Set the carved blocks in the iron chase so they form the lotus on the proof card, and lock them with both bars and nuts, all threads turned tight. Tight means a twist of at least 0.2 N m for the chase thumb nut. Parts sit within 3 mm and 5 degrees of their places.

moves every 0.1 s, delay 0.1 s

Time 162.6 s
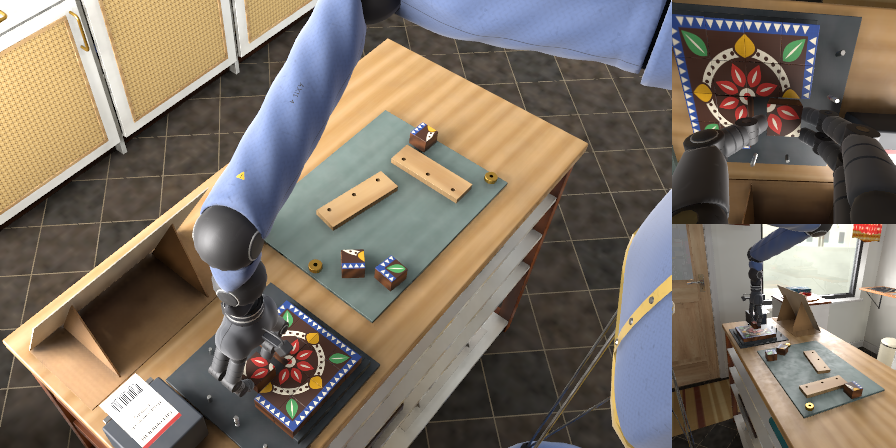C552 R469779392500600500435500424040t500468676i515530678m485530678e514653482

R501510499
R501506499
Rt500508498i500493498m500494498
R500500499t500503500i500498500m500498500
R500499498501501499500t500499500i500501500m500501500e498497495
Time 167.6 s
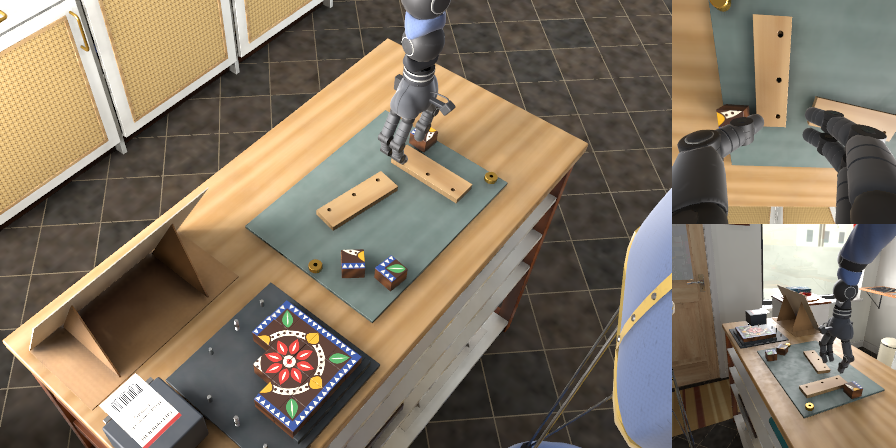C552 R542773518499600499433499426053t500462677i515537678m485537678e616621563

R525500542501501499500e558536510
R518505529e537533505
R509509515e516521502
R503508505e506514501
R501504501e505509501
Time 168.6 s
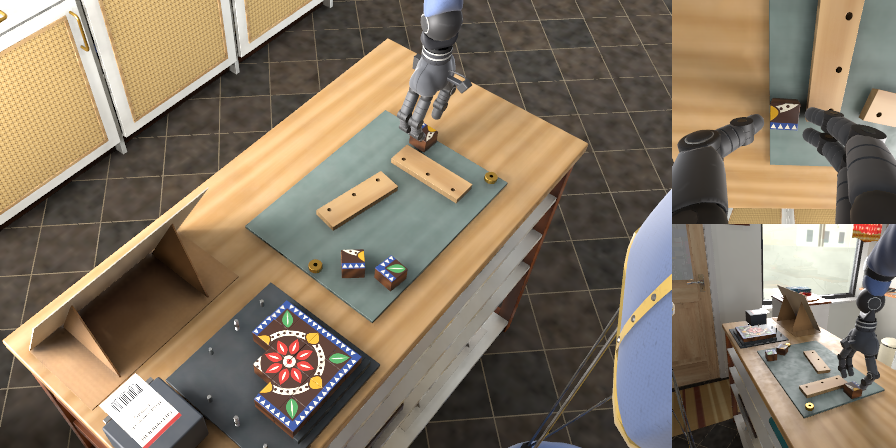C552 R553777538500600500432500426053t500462677i515537678m485537678e642637567

hold
hold
R500498498
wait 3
R500507499
R499515498e497513501
R500516498e499518501
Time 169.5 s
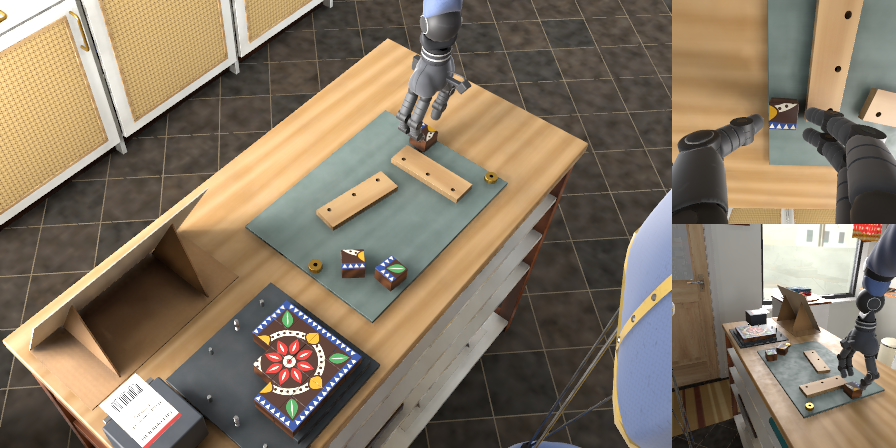C552 R552777538500600500432500426053t500462677i515537678m485537678e641638567

R501513499e501515501
R501507499e503509500
hold
hold
Rt500504500i500495500m500495500
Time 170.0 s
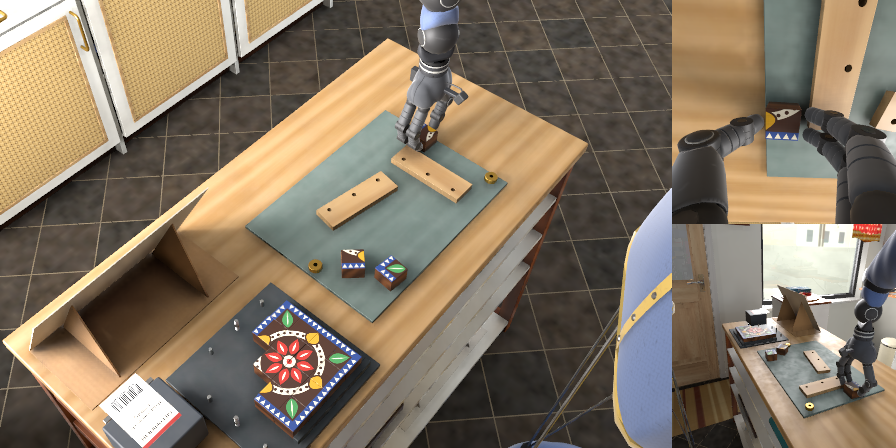C552 R552785538500600500432500426053t500462677i515537678m485537678e641643567

Rt500505500i500494500
Rt500505500i500494500m500494500
Rt500501500i500499500m500499500
Rt500509498i500493498m500493498
Rt500519494i500486496m500486496
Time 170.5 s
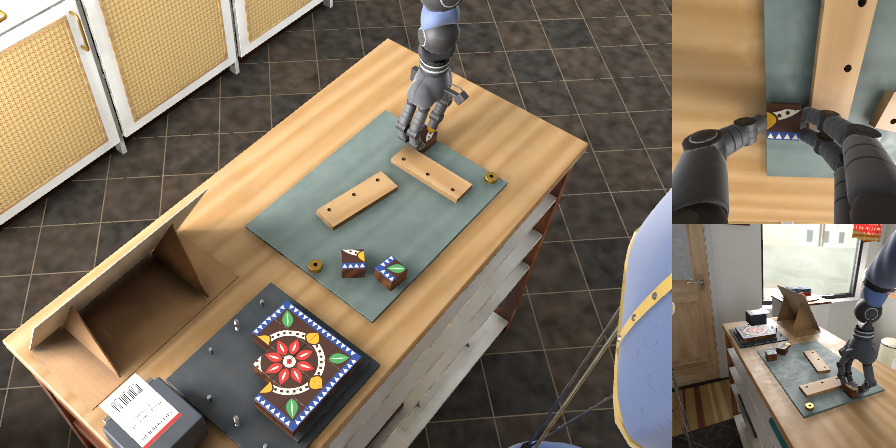C552 R552785538500600500432500426043t500466677i515532679m485532678e641643567

Rt500524491i500481494m500481494
Rt500521493i500483495m500483495
Rt500519494m500484496
Rt500518495i500484496
Rt500517495i500485496m500485496
R500497499t500516495m500486496
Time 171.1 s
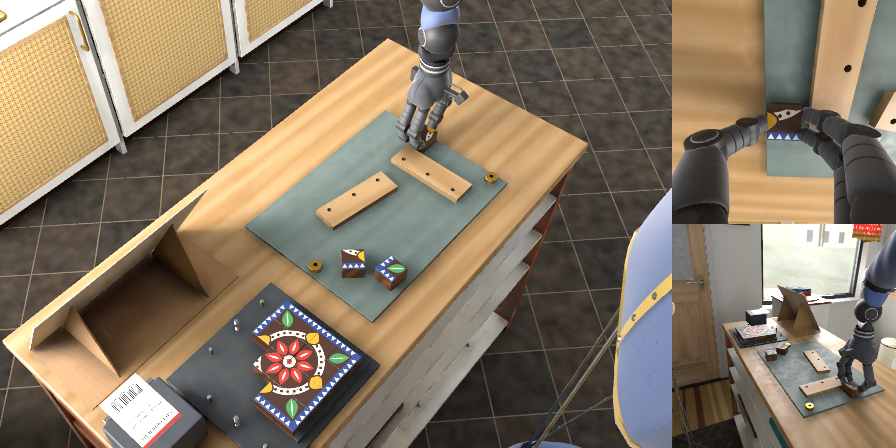C552 R552785538500600500432500426039t500469676i515530678m485531678e641643567

R500488499i500487497m500487497
R500478498t500515496m500488497
R500469496
R498465493t500514496i500488497
R490474483m500489497e495502501
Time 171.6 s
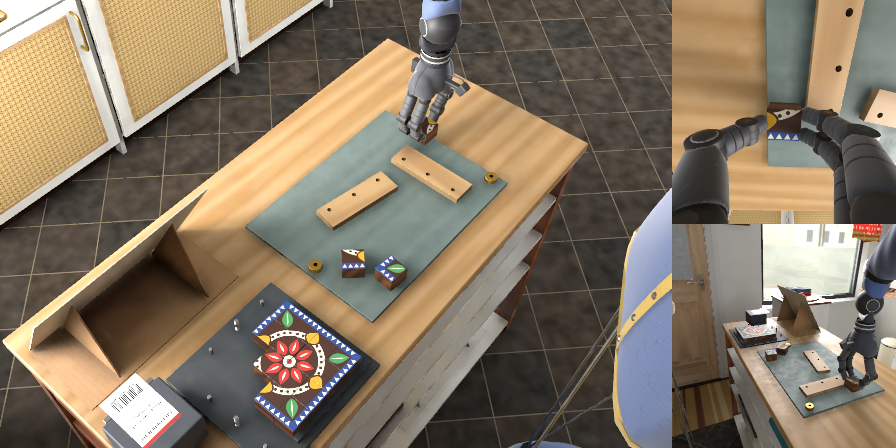C552 R552779538500600500432500426039t500469676i515530678m485530678e644642567

R482486471t500513496e477502500
R474496460i500489497e459499499
R468498452e449497497
R467499448500499500500e445499494
R468498448e444498491
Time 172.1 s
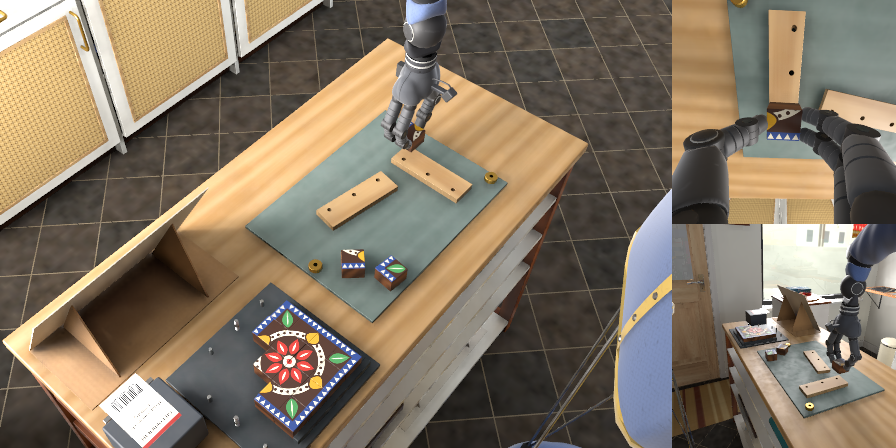C552 R541770521500600500432500426039t500468676i515530678m485530678e628641567

R469497448e443495488
R469497449e443495485
R469498449e443498482
R468498449e445501480
R467498447499499500500e445503477
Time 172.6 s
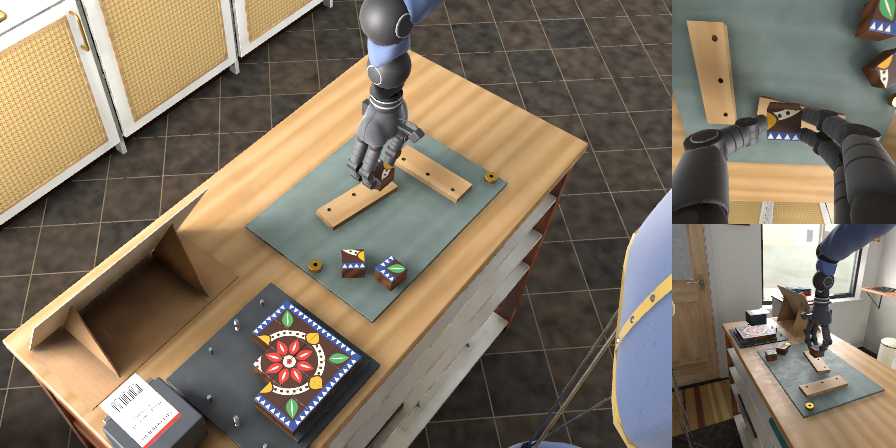C552 R524770494500600501433501426039t500468676i515530678m485530678e596638559

R468499447e446503474
R467498448e448502472
R467498447e448504468
R468498447e452505468
R468498448500499501500e455505467
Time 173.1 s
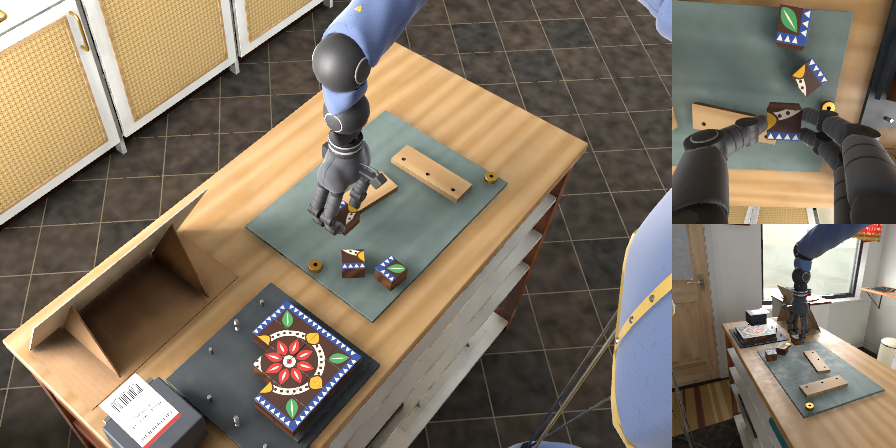C552 R505770466501600500434501425039t500468676i515530678m485530678e564639543

R468499448e456507464
R468498448e458504463
R468498448e460504461
R467498448e462506459
R468499448e464506458
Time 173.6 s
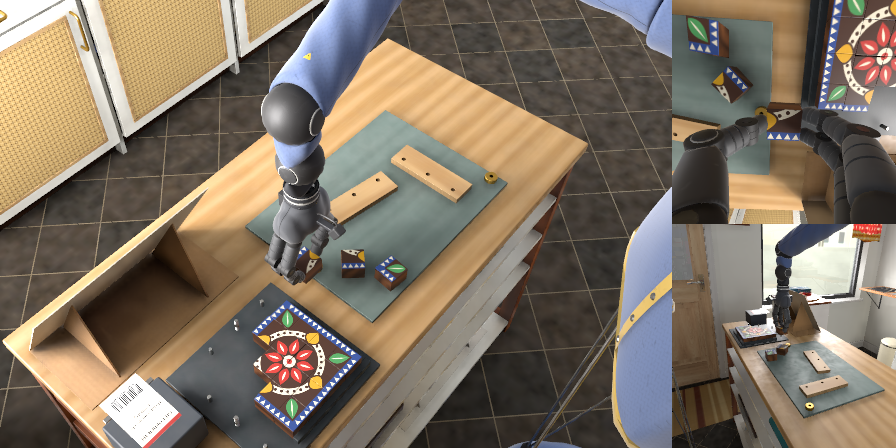C552 R489770441501600500434501425039t500468676i515530678m485530678e539641522

R467498447e465504454
R468499448e468507454
R468498448500499501500e470507453
R472499453e475506456
R476500461e480505462
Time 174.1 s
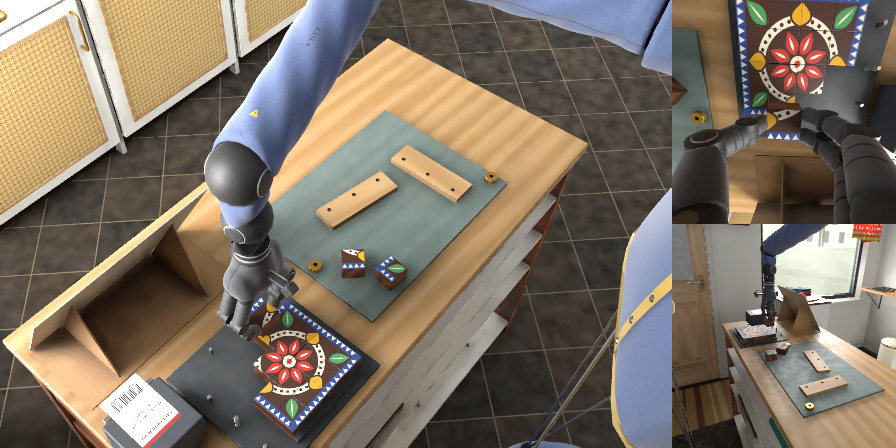C552 R469770411501600500435501424039t500468676i515530678m485530678e521643496

R484505474
R492511485
R497509494
hold
hold
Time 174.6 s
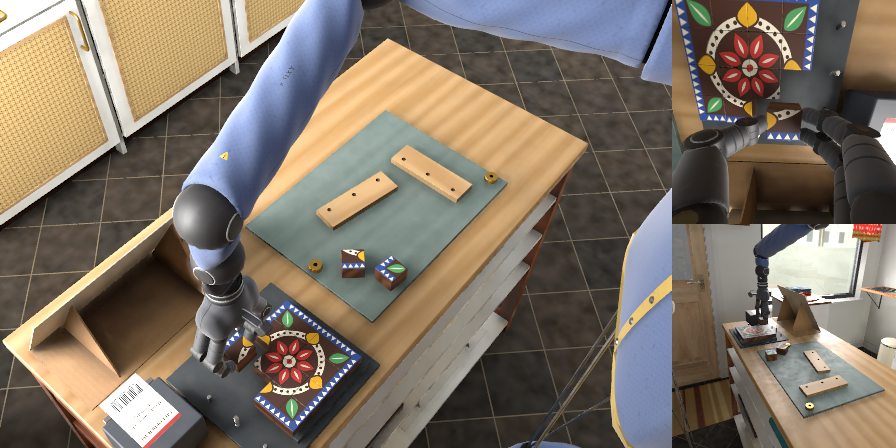C552 R462773399501600500435501424039t500468676i515530678m485530678e514647483

hold
hold
hold
R501499499
R502499500
hold
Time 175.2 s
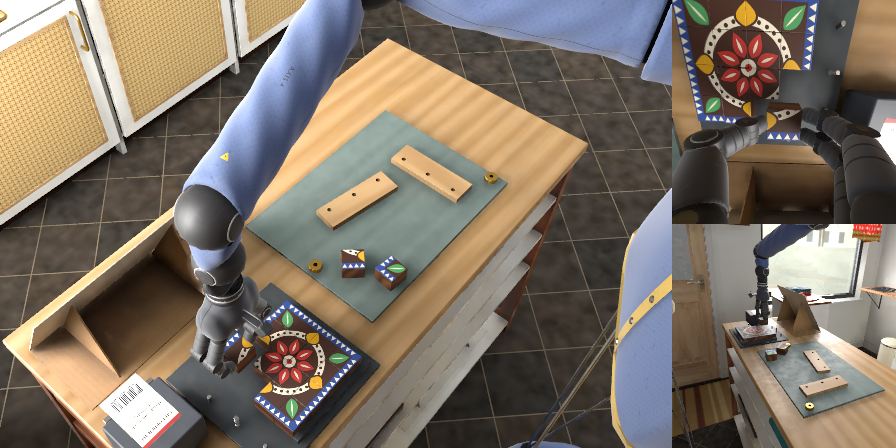C552 R461774398500600500435500424039t500468676i515530678m485530678e514647483

hold
hold
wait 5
R500506498
R499513498
R499517499
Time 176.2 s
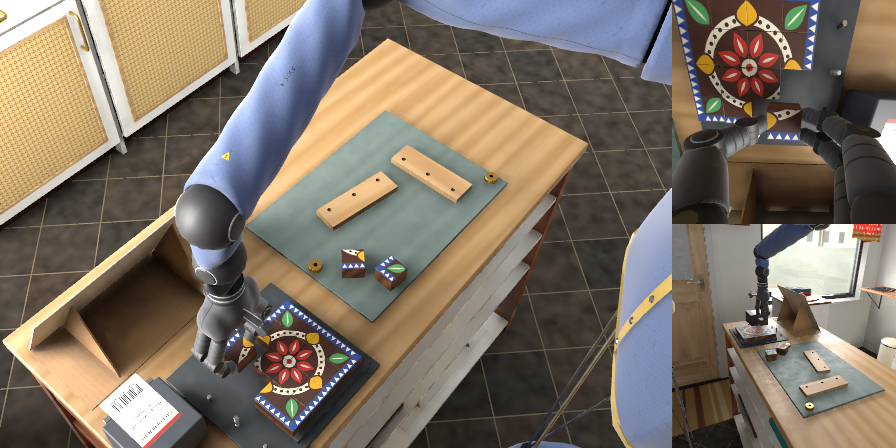C552 R462775399500600500435500424039t500468676i515530678m485530678e514647483

R500517499
R502515499
R501510499
R500505499
R501502498t500510498i500491498m500492499
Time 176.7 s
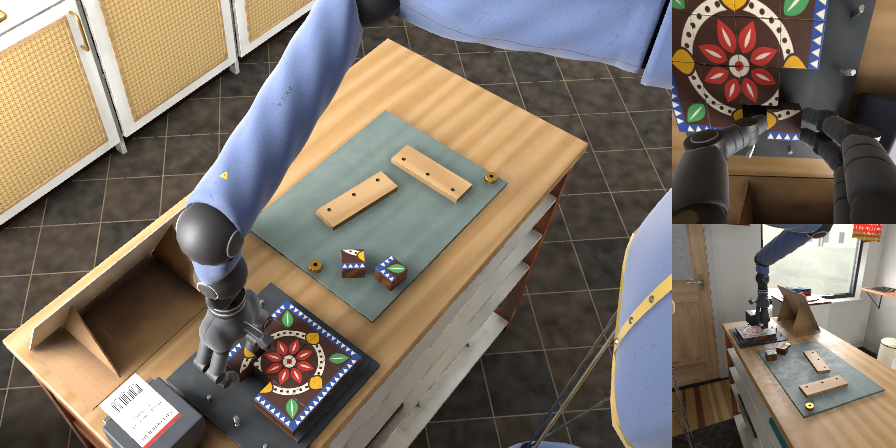C552 R461784399500600500435500424039t500468676i515530678m485530678e514654482

R501500498t500503499i500497499m500497499
R500499498501500499500t500499500i500501500m500501500
R500498497505500496500t500498500i500502500m500502500e491494478
R499496497510500492500t500497500i500503500m500504500e482485455
R499494496513500489500t500496500i500504500m500504500e480479440
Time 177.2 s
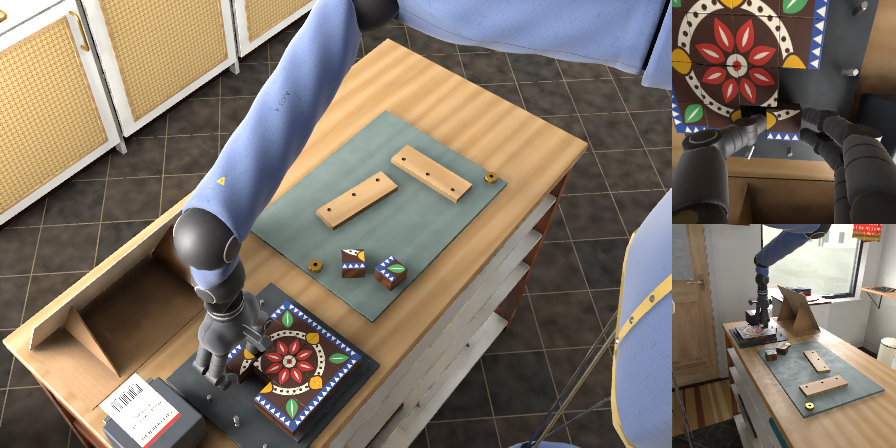C552 R461784398502600503435504424043t500466676i515532678m485532678e512653478

R500493496513500489500t500496500i500505500m500504500e480478435
R500492499513500489500e484479433
R503495501512500490500t500499500i500502500e488485437
R507495505508500494500
R511496509e499491490
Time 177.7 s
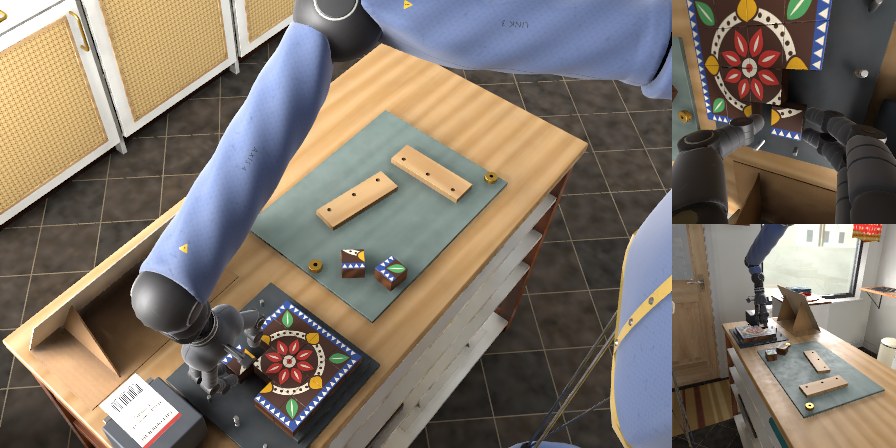C552 R462782399522594524439533428052t500462676i515537678m485537678e504642446

R513499511
R510499508
R509501505
R505498503
R504498501
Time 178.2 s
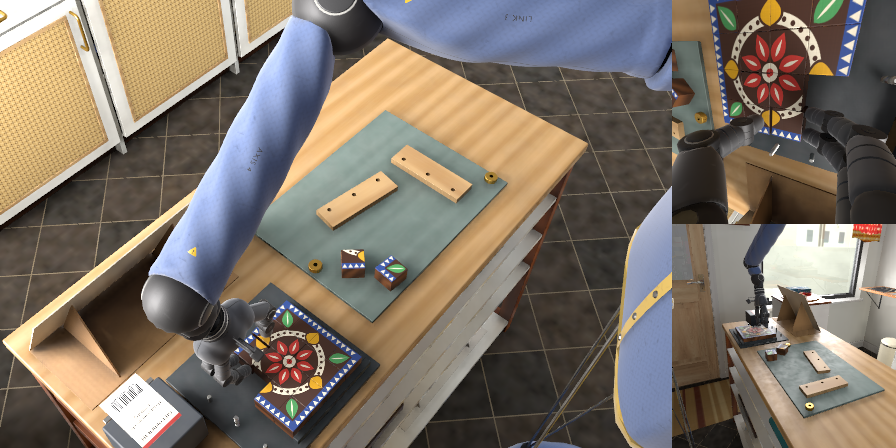C552 R467781403523593527439536429053t500462676i515537678m485537678e504638448

R503499500
hold
R501499500
hold
hold
R500492498499500502500
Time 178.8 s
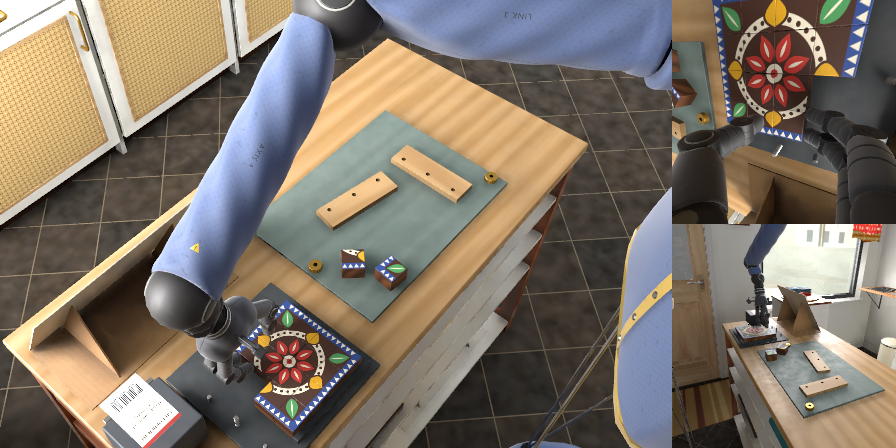C552 R467781404523593527439536429053t500462676i515537678m485537678e504638449

R499487497496500504500
R500485499490500509500e509481539
R502486502485501513500e517480563
R506485506483502514500e523487573
R512488510485504512500
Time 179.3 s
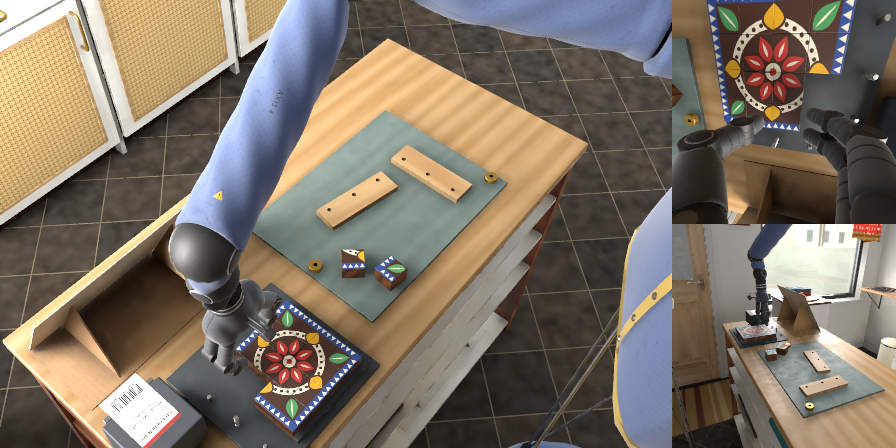C552 R467776404509599512435515426053t500462676i515537678m485537678e508630465

R520491520490510508500
R529497529496515503500
R536499536499518501500e525504547
R540499541500521500500e529502550
R542499543499522500500e533503551
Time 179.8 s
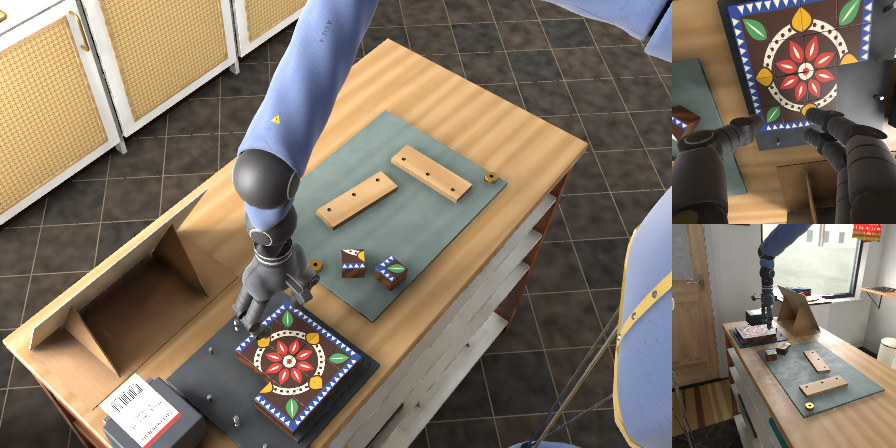C552 R481773418499600500418500443053t500462676i515537678m485537678e522630496

R543500543500521499500e534504549
R543500543500521499500e536506546
R541499542500521499500e538504544
R538499538500520499500e537504539
R533499533500517499500e534503533
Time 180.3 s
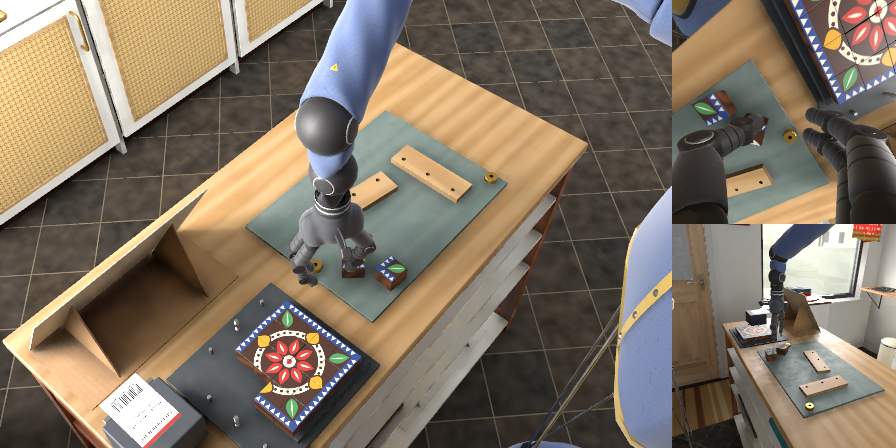C552 R503773442500600500402499479053t500462676i515537678m485537678e541631523

R523505522501511499500
R513510512501506500500
R505509504500503500500
R502504501
hold
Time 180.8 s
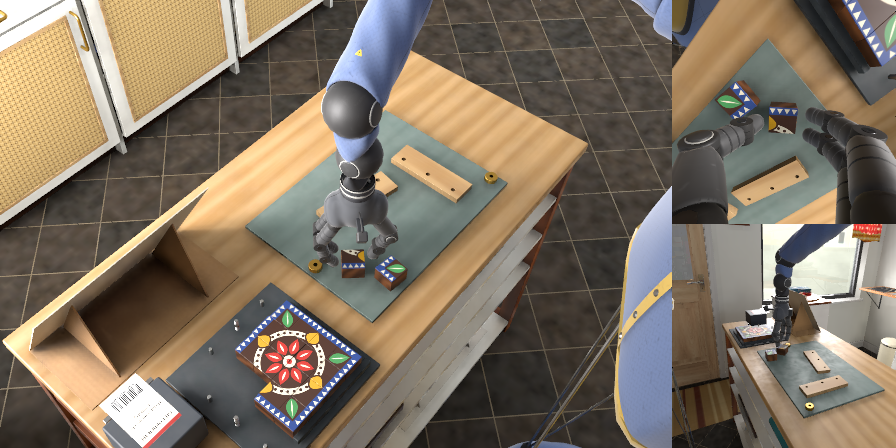C552 R512777451500600500400500495053t500462676i515537678m485537678e552634533

R502499499
hold
hold
R500507500
R500515501
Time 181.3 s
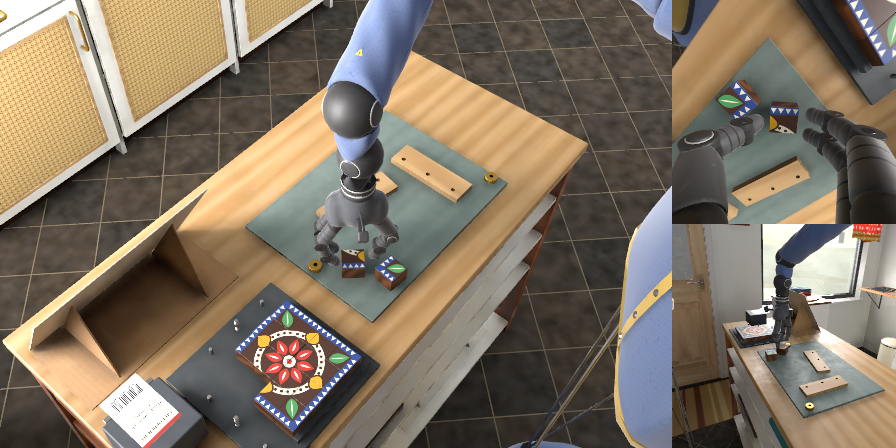C552 R512777451500600500400500495053t500462676i515537678m485537678e552634534

R501517501
R500514500
R501508499e498505499
hold
hold
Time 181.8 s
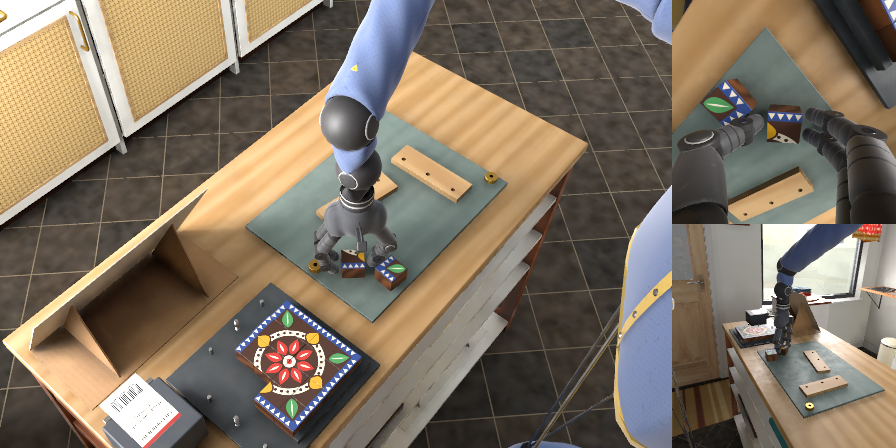C552 R512785452500600500400500495053t500462676i515537678m485537678e551639533

Rt500504500i500496500m500496500
Rt500505500i500495500m500495500
Ri500495500m500495500
Rt500504500i500495500m500495500
Rt500507499i500494499m500495499
Rt500518494i500487496m500487496
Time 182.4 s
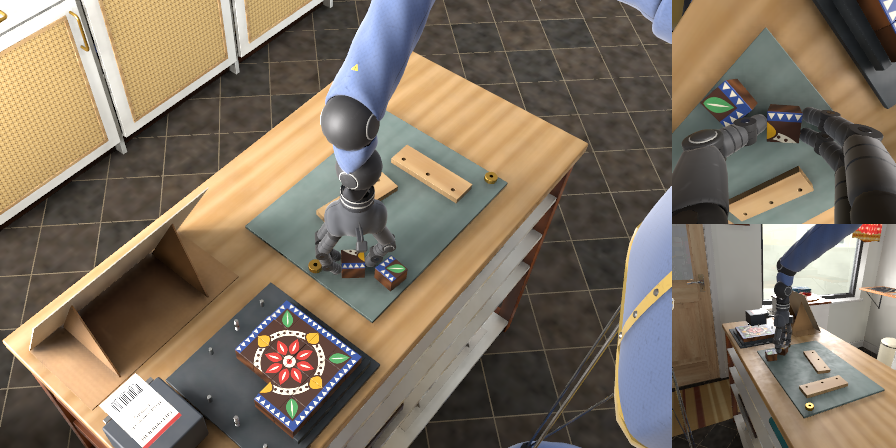C552 R512785452500600500400500495042t500467677i515531678m485531678e551639533

Rt500528489i500479493m500479493
Rt500523492i500482495m500482495
hold
Rt500520494i500483496m500483496
Rt500519494i500484496m500484496
R500497499t500518495i500485496m500485496
R500488499t500517495i500486496m500486496
R501478498t500516496i500487497m500487497e507498506
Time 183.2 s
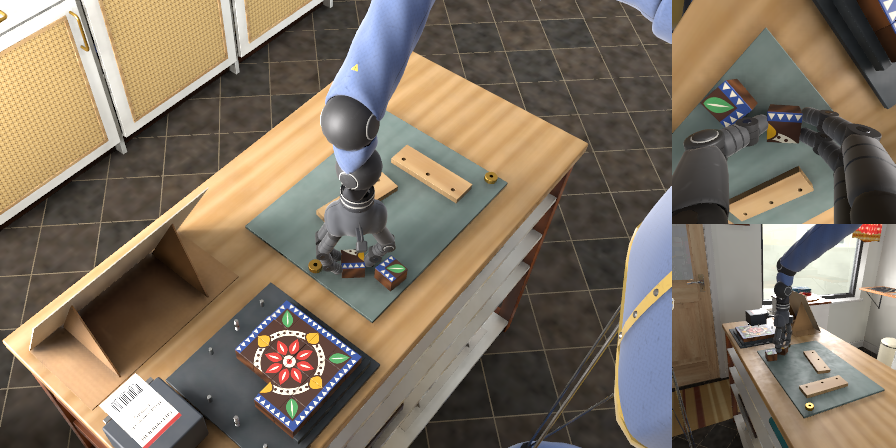C552 R512784452500600500400500495039t500469676i515531678m485530678e551639533

R500468497501498500500t500515496i500488497m500488497e511499509
R498464497501493500500e507491505
R495474493500482499500t500514496i500489497m500489497e498487497
R491488487500472499500t500513496i500490497m500490497e489490490
R488498484500464500500m500490498e484495485
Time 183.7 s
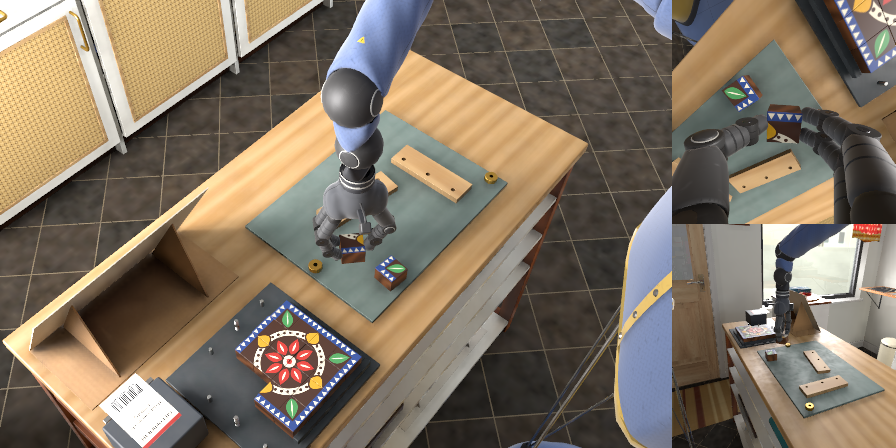C552 R511770450500600500402500482039t500469676i515531678m485530678e554634535

R486498483500459500500t500512497e483493484
R487498483501456500500e482492483
R487498483501456500500e482492482
R487498483500457500500e484493483
R488499482500457500500e485493484
